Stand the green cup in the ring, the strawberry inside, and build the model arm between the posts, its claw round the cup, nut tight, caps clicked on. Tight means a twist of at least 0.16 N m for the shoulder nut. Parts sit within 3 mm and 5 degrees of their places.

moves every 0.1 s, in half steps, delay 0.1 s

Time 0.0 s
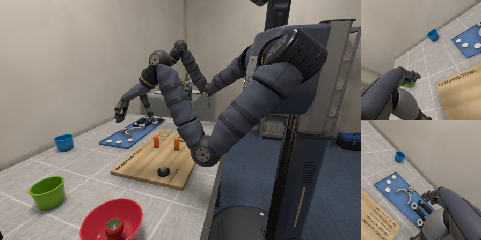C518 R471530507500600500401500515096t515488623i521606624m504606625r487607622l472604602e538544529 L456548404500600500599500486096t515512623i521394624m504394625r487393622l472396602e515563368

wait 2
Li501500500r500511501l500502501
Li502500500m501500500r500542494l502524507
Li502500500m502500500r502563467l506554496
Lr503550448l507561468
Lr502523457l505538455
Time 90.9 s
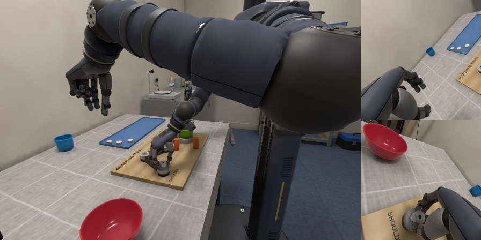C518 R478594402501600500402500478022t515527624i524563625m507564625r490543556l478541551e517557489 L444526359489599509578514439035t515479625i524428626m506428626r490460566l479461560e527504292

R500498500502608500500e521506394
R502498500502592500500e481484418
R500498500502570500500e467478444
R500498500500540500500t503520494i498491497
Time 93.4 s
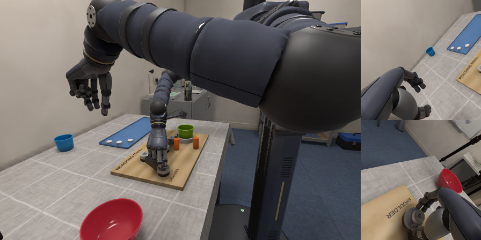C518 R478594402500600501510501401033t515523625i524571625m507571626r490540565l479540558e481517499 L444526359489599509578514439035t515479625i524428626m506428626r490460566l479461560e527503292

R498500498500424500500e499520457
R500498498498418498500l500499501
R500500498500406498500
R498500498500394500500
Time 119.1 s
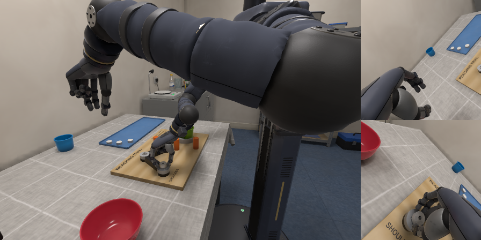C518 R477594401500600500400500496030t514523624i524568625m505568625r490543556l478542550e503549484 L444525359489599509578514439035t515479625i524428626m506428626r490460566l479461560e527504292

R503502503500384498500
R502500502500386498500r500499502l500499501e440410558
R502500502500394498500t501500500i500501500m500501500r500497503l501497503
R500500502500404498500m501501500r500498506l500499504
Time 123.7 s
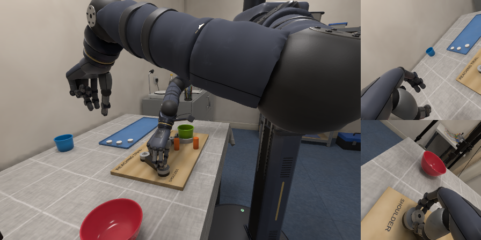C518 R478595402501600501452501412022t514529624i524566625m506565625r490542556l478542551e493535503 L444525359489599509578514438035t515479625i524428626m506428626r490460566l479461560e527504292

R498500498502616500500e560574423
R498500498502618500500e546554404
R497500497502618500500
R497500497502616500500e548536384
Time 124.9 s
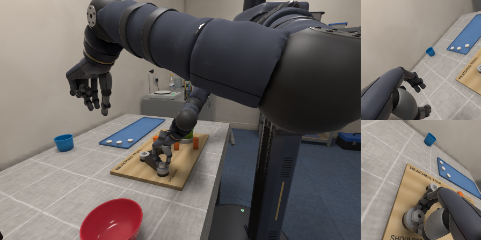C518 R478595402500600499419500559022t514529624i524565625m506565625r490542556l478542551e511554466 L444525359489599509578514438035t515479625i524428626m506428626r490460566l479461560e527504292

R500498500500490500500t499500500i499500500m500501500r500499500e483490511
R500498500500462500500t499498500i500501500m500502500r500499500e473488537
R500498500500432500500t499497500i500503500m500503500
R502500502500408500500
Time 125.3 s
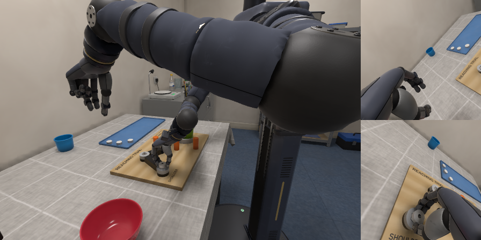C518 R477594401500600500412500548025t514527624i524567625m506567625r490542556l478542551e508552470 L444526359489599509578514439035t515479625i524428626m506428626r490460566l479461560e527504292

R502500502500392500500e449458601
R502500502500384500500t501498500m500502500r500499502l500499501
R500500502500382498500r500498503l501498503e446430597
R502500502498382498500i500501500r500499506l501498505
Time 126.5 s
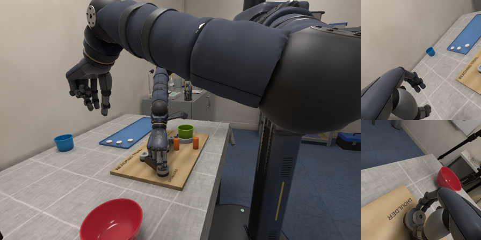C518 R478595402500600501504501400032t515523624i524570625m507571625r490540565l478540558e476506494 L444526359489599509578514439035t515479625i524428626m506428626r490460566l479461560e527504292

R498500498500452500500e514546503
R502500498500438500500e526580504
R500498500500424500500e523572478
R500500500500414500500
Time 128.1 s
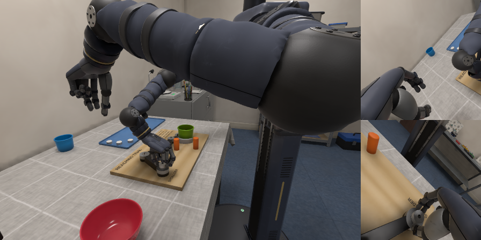C518 R477595402500600500599500487027t515526624i524568625m507567625r490540566l478540559e480519468 L444526359489599509578514438035t515479625i524428626m506428626r490460566l479461560e527504292

R500500502500538502500t500503500i500501500m500500499
R500500502500568500500t501509498i499496499m499495498r500500499
R500500502500592500500t503521493i498491497m499490495r500500497l501500498e504512591
R500500502500606500500t504529489i498485495m499484493
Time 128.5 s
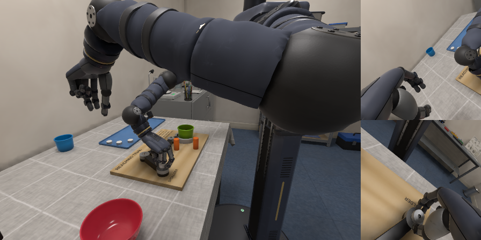C518 R477595402499600501592501460025t514527624i524567625m506567625r490540566l478540559e480522476 L444526359489599509578514439035t515479625i524428626m506428626r490460566l479461560e527504292

R502500502498602500500r500500497l501501497
R502498502498590500500i498485496m500484494r500500497e511496572
R504498501498584500500t505527490r500500497l500500498e520510560
R502498500498582500500r500500497l500500498e536534551
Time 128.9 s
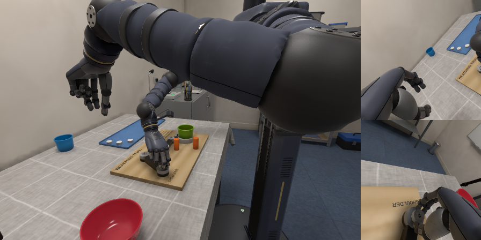C518 R477595402500600501542501409021t513530623i524566625m506565625r490540562l479540556e483523495 L444525359489599509578514438035t515479625i524428626m506428626r490460566l479461560e527504292

R504500501498580500500
R504500501500582500500m499486494r500501497l500501498
R504500499500588500500
R502500498500594500500
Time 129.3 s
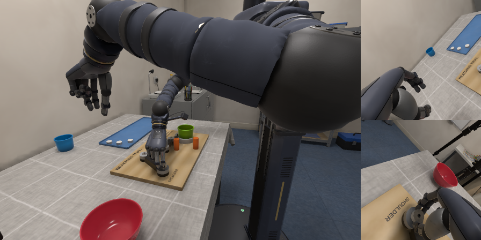C518 R477595402501600501483501401021t514529624i524566625m507565625r490540559l479541554e491531503 L444526359489599509578514438035t515479625i524428626m506428626r490460566l479461560e527504292

R502498498500604502500t506528489r499501498l500501498
R503498497500608502500
R501498496500594502500
R501498496502576500500r500502499
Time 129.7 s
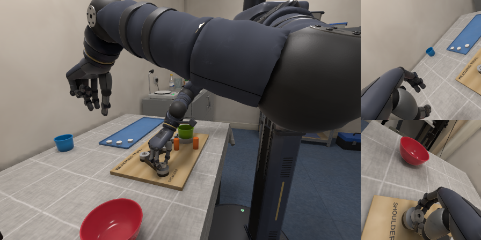C518 R477595402501600500421501439021t514529624i524566625m506564625r490541557l478542552e506549498 L444525360489599509578514438035t515479625i524428626m506428626r490460566l479461560e527504292

R501498496502558500500
R501498496500546502500e518520455
R499498496500542502500
R499498496502542500500
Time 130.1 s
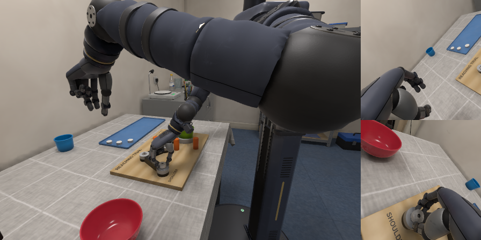C518 R477595402500600500402500481021t514529624i524566625m506564625r490543556l478542551e514556487 L444526359489599509578514438035t515479625i524428626m506428626r490460566l479461560e527504292

R499498496502542500500
R499498496500542500500
R499498496500542500500
R498498498500542500500e510500455
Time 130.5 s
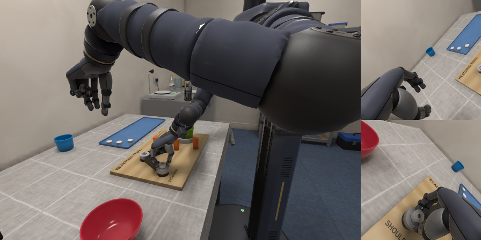C518 R477595402500600500401501512021t513529624i524565625m506564625r490543556l478542551e519559478 L444525359489599509578514438035t515479625i524428626m506428626r490460566l479461560e527504292

R498498498500542500500e492492461
R498498498502542500500t510529489e477486464
R498500498502542500500e473482465
R498498498500538500500e474482468
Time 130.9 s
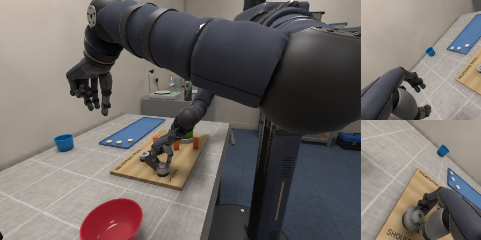C518 R477595402500600500409500541020t510529623i524565625m507564625r490543556l478542551e518558470 L444526359489599509578514438035t515479625i524428626m506428626r490460566l479461560e527504292

R498498498500524500500t513529488i497487495
hold
R500498500500504500500t514529488
hold
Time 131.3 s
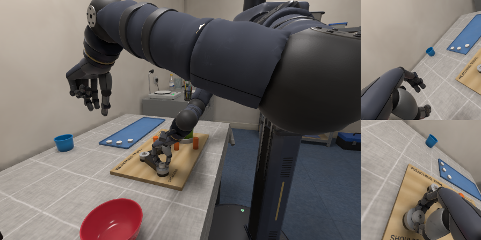C518 R477595401500600500418500557021t512529624i524564625m507565625r490543556l478542551e515556466 L444526359489599509578514439035t515479625i524428626m506428626r490460566l479461560e527504292

hold
Rt508522492i498490497m499489496e490494500
R500500498t502508498i499497499m500496499
R500500498500498500500t499499500i500501500m500501500e483490502
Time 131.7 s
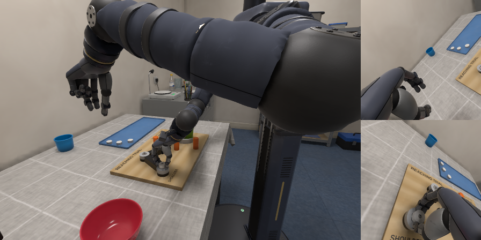C518 R477595401500600500418500557021t514529624i524564625m506565625r490543556l478542551e514556466 L444525359489599509578514439035t515479625i524428626m506428626r490460566l479461560e527504292

R502498498500490500500t500498500i500502500m500502500e475488513
R500498500500462500500t500497500i500503500m500503500e465484537
R500500500500434498500t500496500i500503500m500503500
R502500502500418498500t500497500e458476579
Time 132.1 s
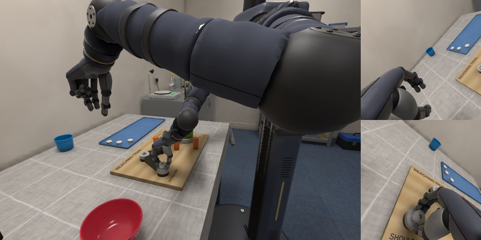C518 R477595401500600500411500546027t513526624i524567625m506569626r490543556l478542551e509553470 L444526359489599509578514438035t515479625i524428626m506428626r490460566l479461560e527504292

R502500502500410500500t501497500i500501500r500499502l500499501
R500500502498406500500t501499500i500501500r500498504l500498503e456458589
R500500502498406500500t501500500r500497505l501498506
R500498502500406500500t501500501r500499506l500499504
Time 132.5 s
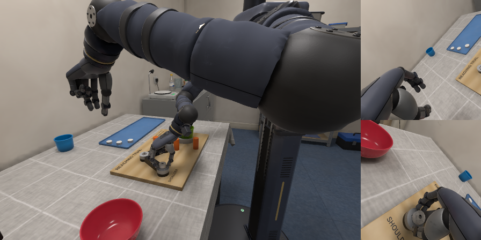C518 R477595401500600500402500482032t514523624i524569625m506570626r490542558l478541552e500546487 L444525359489599509578514438035t515479625i524428626m506428626r490460566l479461560e527504292

R500498500500408500500l500500502e456436562
R500498500498424500500i500501500r500501503l500500502
R500500502498442500500r500500502
R500500502498468498500r500500502
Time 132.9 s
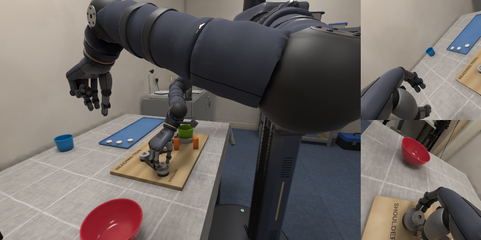C518 R477595401499600501432500427032t514523625i524570625m506571626r490541563l478540557e491534499 L444525359489599509578514439035t515479625i524428626m506428626r490460566l479461560e527504292

Rl501500501
Rr500499501
R500500500500500500500
Rt501506500i500497501m500495500l500499501
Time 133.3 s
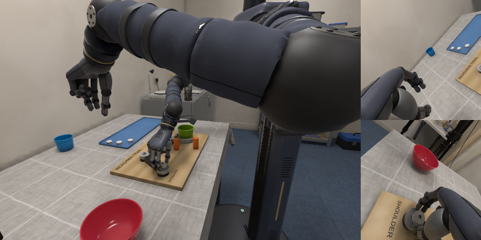C518 R477595402500600500443500418033t514523625i524571625m506571626r490540566l479540559e489531501 L444526359489599509578514439035t515479625i524428626m506428626r490460566l479461560e527504292

Rm500494500
Rt500506500i500495500m500494500
Rt500501500i500493500m500499500
Ri500493499
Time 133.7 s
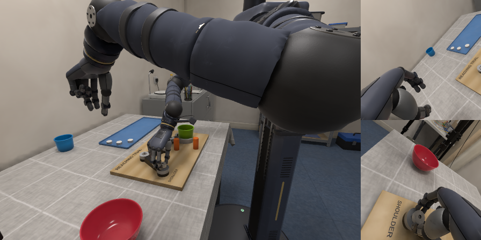C518 R477595402500600500443500418025t515526625i524566626m506566626r490540566l478539559e489531501 L444525359489599509578514438035t515479625i524428626m506428626r490460566l479461560e527504292

Rt500503499i499499500m500497499
R500500500500504500500t501516496i498495498m500491497r500501499l501500499
R500500500500520500500t503526492i498490497m499487495r500500497l501500497
R500500500500536500500t503527491i498488496m499487495
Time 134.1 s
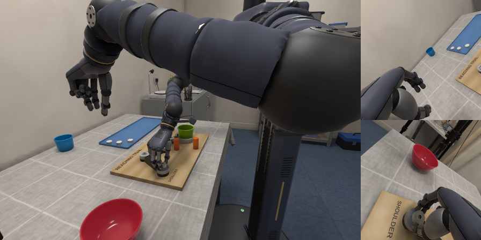C518 R477595402500600500441501419023t514527625i524564626m507565626r490540565l479539559e489531501 L444526359489599509578514438035t515479625i524428626m506428626r490460566l479461560e527504292

R500500500500544500500t504528490i498488496m499486494r500500497l501500497e520532482
R500500500500544500500t507531488i498487495m499484493r500500497l501501497
R498500502500528502500t510534487i498486495m499482492r500500497
Rt511534486m499480491r500500497l500500498
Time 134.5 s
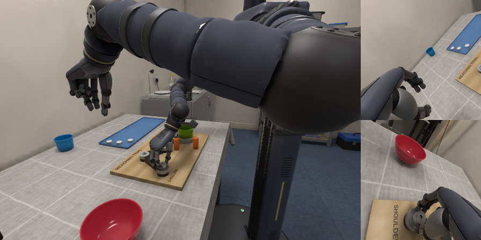C518 R478595401501600500420500440020t511529624i524562625m506567626r490540561l479539555e494538498 L444525359489599509578514439035t515479625i524428626m506428626r490460566l479461560e527504292

R497500503502502500500r500500497l500500498
hold
hold
R497500503500520500500r500501499l500501499
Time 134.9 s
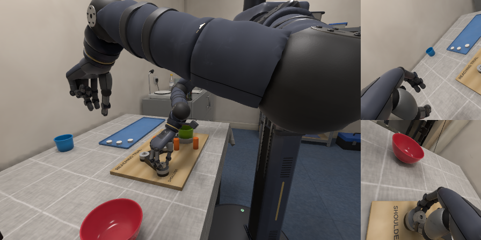C518 R478595401500600500419500441020t513529624i525561625m506567626r491540558l479540553e495539497 L444525359489599509578514439035t515479625i524428626m506428626r490460566l479461560e527504292

R497500503500540500500
R495500503500548500500e518528467
R497500503502546500500t509533486r499501499l500501499
R497500505502530500500
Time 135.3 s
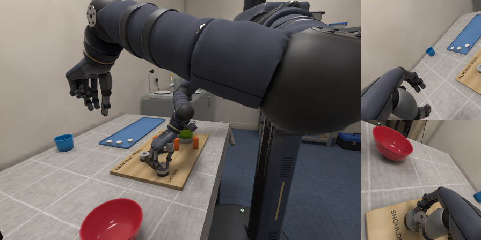C518 R478595401500600499406500465019t512530624i525561624m506567626r491541558l479541552e497543492 L444526359489599509578514439035t515479625i524428626m506428626r490460566l479461560e527504292

hold
Rm499478490r500501499
hold
hold
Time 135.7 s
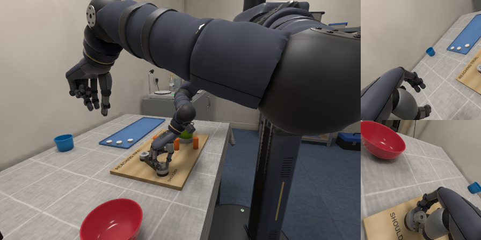C518 R478595401500600500404500473019t512530624i525561624m505568626r490542556l478541551e499545489 L444525359489599509578514439035t515479625i524428626m506428626r490460566l479461560e527504292

Rt508525491i497491497m501483493r500501500
Rt503509498i499497499m501494498
Rt500499500i500501500m501501500r500499500
Rt500498500i500502500m500502500r500499500
Rt500497500i500502500m500503500
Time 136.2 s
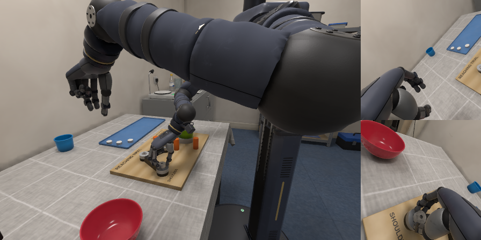C518 R477595401500600500404500473023t512528624i526563625m505569626r490542556l478541551e499545490 L444526359489599509578514438035t515479625i524428626m506428626r490460566l479461560e527504292

Rt500497500i500503500m499504500
Rt502488500i500512500m500510500r500500503l500500503
Rt502486500i498518500m501511499r500499504l500499503
Rt502490500i498513500m502507499r500499507l501498506
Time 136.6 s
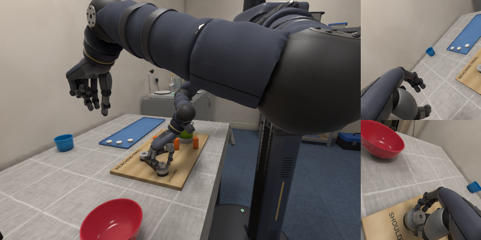C518 R477595401500600500404500473039t513520624i526572625m504576626r490541558l478541553e499545490 L444526359489599509578514438035t515479625i524428626m506428626r490460566l479461560e527504292

Rt502496500i499505500
Rm501500500r500500504l500500503
Rl500500502
Rr500500502l500500502
hold
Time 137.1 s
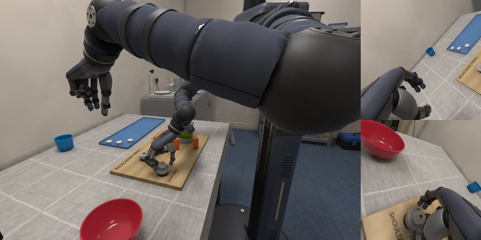C518 R477595401500600500404500473052t515513624i524580625m506581625r490540565l479540558e499545490 L444526359489599509578514438035t515479625i524428626m506428626r490460566l479461560e527504292

hold
R500498500
R500492500
R500478500
R497466503
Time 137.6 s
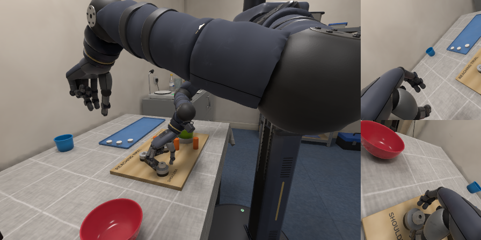C518 R477594401500600500404500473052t515513624i524580625m506581625r490540566l479539559e499545490 L444526359489599509578514438035t515479625i524428626m506428626r490460566l479461560e527504292

R478464524500506500500
R455468547500512500500e486478536
R441486565500516500500e491476549
R431502573500520500500e499480553
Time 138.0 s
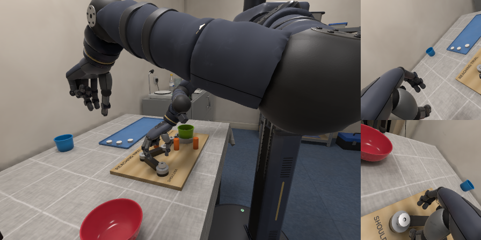C518 R471586408500600500402500479052t515513624i524580625m506581625r490540566l479539559e497542494 L444525359489599509578514439035t515479625i524428626m506428626r490460566l479461560e527504292

R428508576500520500500e503482552
R428508576500520500500e503482550
R428510576500520500500e504482546
R428510576500520500500e504482540
